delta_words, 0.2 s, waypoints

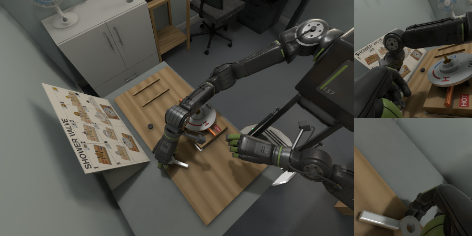R -75 680 162, 0 100 0, -56 0 -83, 30, tips 15 22 124, 25 66 125, 7 67 125, -10 40 63, -21 39 57. L 167 572 189, -32 89 31, 88 41 -26, 21, tips 17 -21 106, 17 -72 107, 6 -43 74, -10 -40 66, -22 -39 59. Camera 720, -6 88 46, 100 7 0

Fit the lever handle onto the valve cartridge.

R right 3 up 25 away 5 ccw 1 close 15t502522495i498489497m499491497r500500498l501500499 L right 0 open 1t500499500i500500500m500500500r500500500l500500500
